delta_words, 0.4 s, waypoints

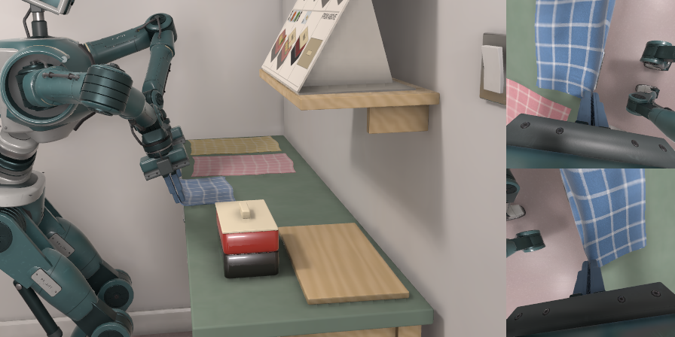R -193 459 1560, 29 95 10, 95 -30 11, 2. L -225 456 1782, 30 95 -4, -95 30 -11, 2. Base. Camera 1281, -1 24 97, 100 2 0

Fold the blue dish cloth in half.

R left 2 down 2 near 1 close 2 L left 2 down 2 tipaway 0 close 2
